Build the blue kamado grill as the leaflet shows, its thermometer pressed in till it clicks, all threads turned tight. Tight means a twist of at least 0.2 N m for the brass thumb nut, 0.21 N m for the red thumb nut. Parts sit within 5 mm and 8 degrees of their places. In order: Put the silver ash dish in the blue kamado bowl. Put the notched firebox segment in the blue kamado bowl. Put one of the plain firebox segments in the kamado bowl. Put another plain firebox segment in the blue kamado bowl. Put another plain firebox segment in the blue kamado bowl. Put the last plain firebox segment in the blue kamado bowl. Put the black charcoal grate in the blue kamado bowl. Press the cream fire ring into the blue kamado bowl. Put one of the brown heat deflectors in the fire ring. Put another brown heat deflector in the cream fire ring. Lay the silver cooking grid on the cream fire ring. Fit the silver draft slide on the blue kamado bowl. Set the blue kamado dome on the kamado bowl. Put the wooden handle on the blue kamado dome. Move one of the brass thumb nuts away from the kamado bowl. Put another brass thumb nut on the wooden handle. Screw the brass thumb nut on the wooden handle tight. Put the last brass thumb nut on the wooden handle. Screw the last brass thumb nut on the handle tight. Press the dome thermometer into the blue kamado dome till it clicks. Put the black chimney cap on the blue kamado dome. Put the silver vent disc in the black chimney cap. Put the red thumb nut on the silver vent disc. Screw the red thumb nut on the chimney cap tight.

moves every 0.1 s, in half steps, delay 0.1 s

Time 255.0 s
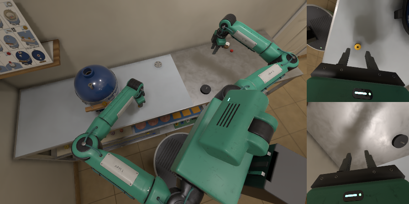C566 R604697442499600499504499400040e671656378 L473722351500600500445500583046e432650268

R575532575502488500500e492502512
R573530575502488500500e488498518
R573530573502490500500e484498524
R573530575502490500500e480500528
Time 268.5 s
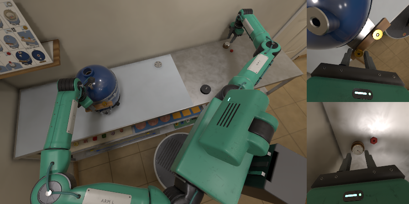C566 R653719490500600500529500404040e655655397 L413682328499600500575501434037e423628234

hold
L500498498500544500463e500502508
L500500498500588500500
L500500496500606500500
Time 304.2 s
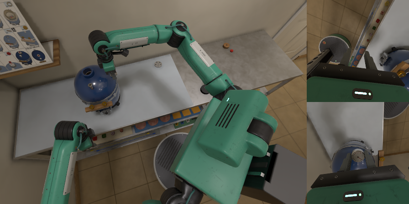C566 R442660363501600500529500404038e527627401 L422683283500600501451499587040e424642189

R409468443500502502500
R415472447
R438478463
R462486479
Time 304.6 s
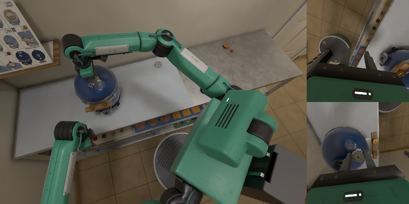C566 R423654351501600500528500404038e510623382 L422683282500600501451499587040e424642189

R486492494
hold
hold
hold
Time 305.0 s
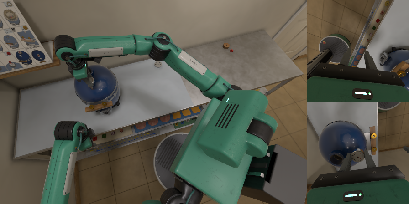C566 R419653349500600500528500404038e506622375 L422683283500600501451499587040e424642190

hold
hold
R504498502 L504498502
R504500504
L504498502
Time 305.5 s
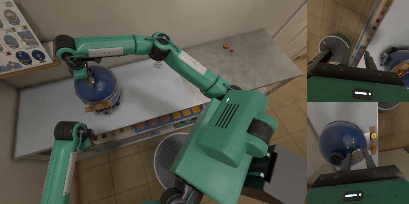C566 R419653349500600500528500404038e506622375 L422683283500600501451499587040e424642190

L504498502
R504498502
hold
R502498500
R494502498
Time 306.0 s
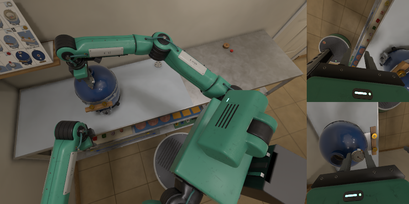C566 R419654350500600500528500404038e506622376 L422683283500600501451499587040e424642190

R486508496
R486510496
R490508496
R498508500
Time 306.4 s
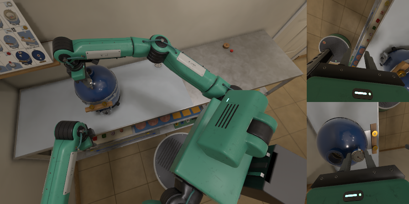C566 R416656349500600500528500404038e504623373 L422683283500600501451499587040e424642190

R502508500
R504504502
hold
hold
R504508500
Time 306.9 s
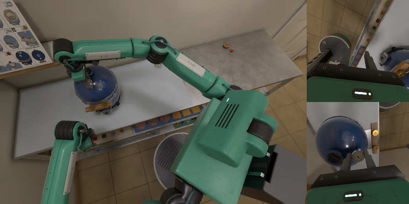C566 R415657349500600500528500404038e503624372 L422683283500600501451499587040e424642190

R504516500
R504520500
R504526500
R504528500
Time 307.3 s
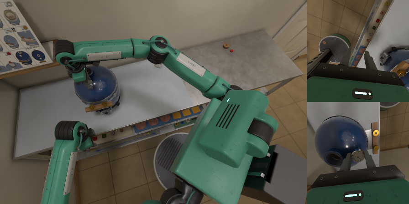C566 R415658349499600500528501404038e503624373 L423683283500600501451499587040e424642190

R504534500
hold
R502532500
hold
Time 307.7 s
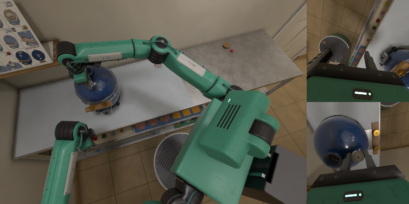C566 R415660349498600501528501404038e504625374 L423683283500600501451499587040e424642190

R504524500500498498500
hold
hold
R504510500
R504498500
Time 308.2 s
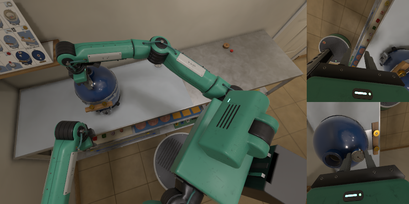C566 R415660349499600500528501404038e503625374 L423683283500600501451499587040e424642190

R504494500
hold
hold
R504496500
hold
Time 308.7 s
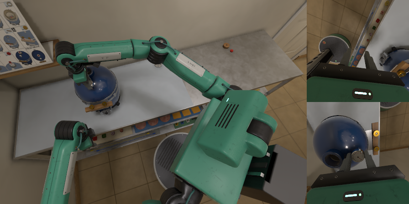C566 R415660349500600500529500404038e503625373 L422683283500600501451499587040e424642190

hold
hold
R504498500500500500524
hold
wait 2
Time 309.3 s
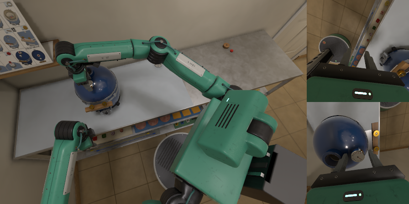C566 R415660349500600500529500404062e503625373 L422683283500600501451499587040e424642190

R504492500 L504492492
R504478500 L512480472
R504468500 L511468456
R506470498 L501464452498502500500
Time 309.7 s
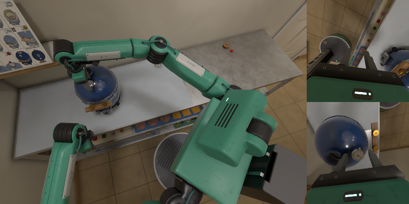C566 R415658349500600500529500404062e503624373 L423682280500600501451499587040e425642187

R504480500 L488468466
R502490502 L478482492
L476492508
L488498508
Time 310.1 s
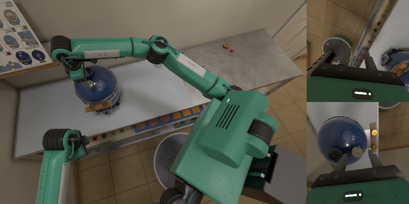C566 R415654349500600500529500404062e503622371 L420676274500600500451500587040e427641182

hold
R506498500
hold
hold
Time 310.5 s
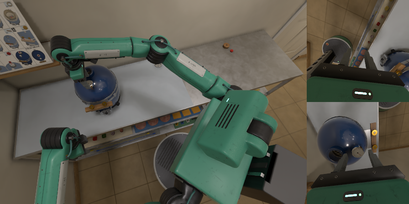C566 R415654349500600500529500404062e503622371 L419676274500600500451500587040e426641183

hold
L502498502
hold
L504498502
R504498502
hold
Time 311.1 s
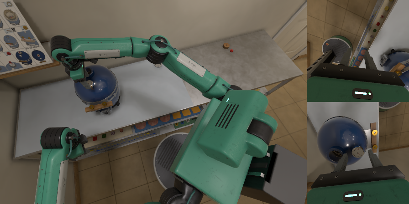C566 R415654349500600500529500404062e503622371 L419676275500600500451500587040e426641183

hold
B501504495
B504512486
B508522474
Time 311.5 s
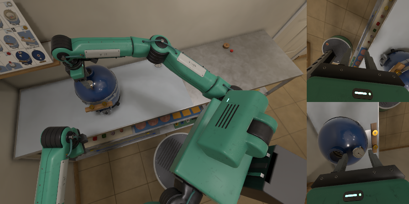C566 R416654350500600500528500404062e503622371 L418676276500600500452500588040e425641184

L498500498 B513531463
R498502498 B516540453
B519547444
B522553437
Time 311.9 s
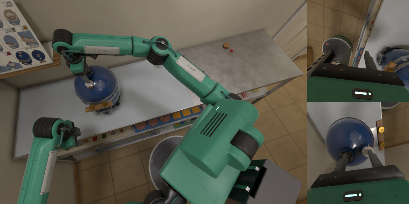C566 R414654359500600500516500401062e504622369 L408676284500600500463500593040e407641191

B525558431
B526561426
B527562424
B527562424
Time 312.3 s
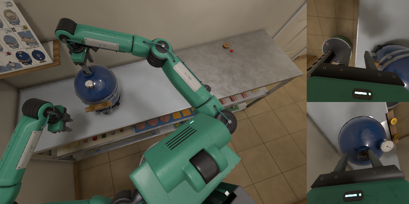C566 R414654374500600500495500400062e504622366 L393676303500600500483500599040e374641211

B527561426
B525558430
B523554436
B520548443
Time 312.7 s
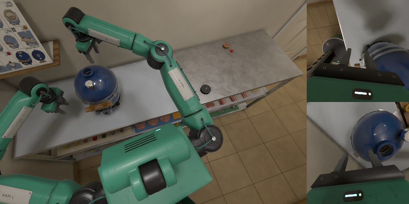C566 R417654388500600500476500403062e505622363 L383676322500600500503500600040e343641240

B517540451
B513532461
B509523472
B505514484
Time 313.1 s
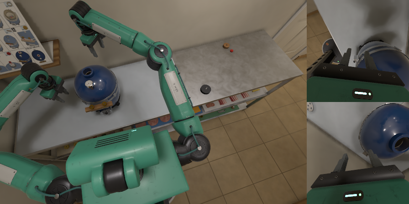C566 R422654400500600500461500408062e505622360 L377676340500600500519500598040e326640263

hold
hold
hold
hold
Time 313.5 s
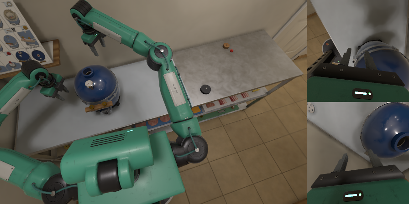C566 R423654400500600500459500409062e504622360 L377676341500600500520500598040e323640268

hold
hold
hold
hold
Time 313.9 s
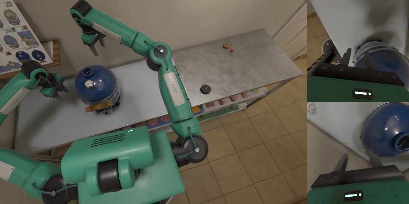C566 R423654400500600500459500409062e504622360 L377676342500600500520500598040e323641268

hold
hold
R530508496500492500538
R558520493500482500500
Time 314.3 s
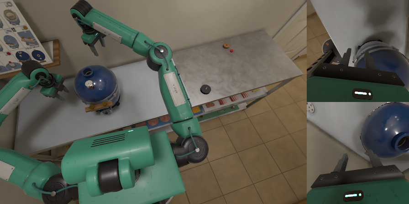C566 R423654400500600500460500409064e504622360 L377676342500600500520500598040e323641268

R588530493500474500500
R604536489500468500500
R610540487500464500500
R608540487500464500500
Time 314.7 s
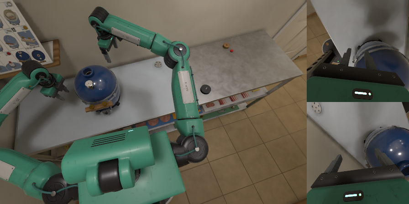C566 R439660399500600501476501403100e524626366 L377676342500600500520500598040e323641268

R606540489498464500500
R608540489498464500500
R610540489498466500500
R610540489500466500500
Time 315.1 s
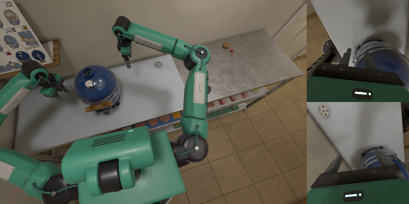C566 R464670396500600501506501400100e548633367 L377676342500600500520500598040e323641268

R608540489500466500500
R606540489500466498500
R606540489498464498500
R608540487498464498500e590524463
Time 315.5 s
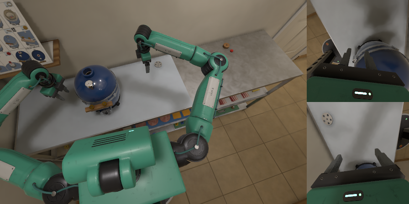C566 R487679394500600501531501405100e571640363 L377676342500600500520500598040e323641268

R608540487500466500500e591520455
R606540489500466500500
R606538489500466500500
R606540489500466498500
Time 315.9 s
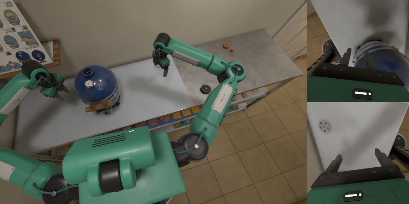C566 R510688392499600500555501416100e591646353 L377676342500600500520500598040e323641268

R606540489500466498500
R606540489500466500500
R606538487500464500500
R606540489500464498500
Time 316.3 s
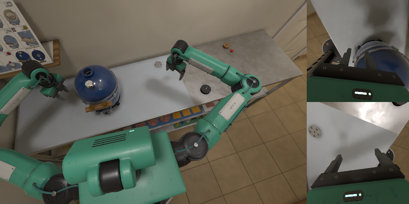C566 R533697389499600500574501433100e608651339 L377676342500600500520500598040e323641268

R606540489500466498500
R604540489500466500500
R604538489500464500500
R606538487500464498500
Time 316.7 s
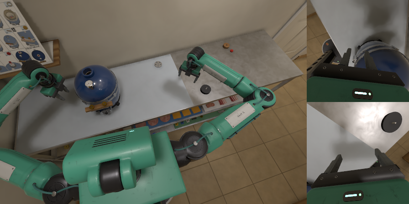C566 R556706387499600500589501455100e621654323 L377676342500600500520500598040e323641268

R606540487500466498500
R604540489500466500500
R604540489502466500500
R600538487502466498500
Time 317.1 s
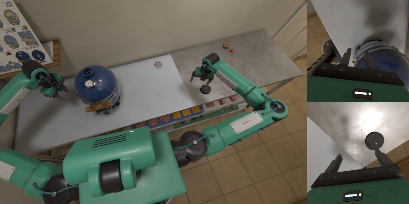C566 R576714385499600500597501476100e629654309 L377676342500600500520500598040e323641268

R576526491500474498500
R548514493500484500500
R520506496500492500500
hold
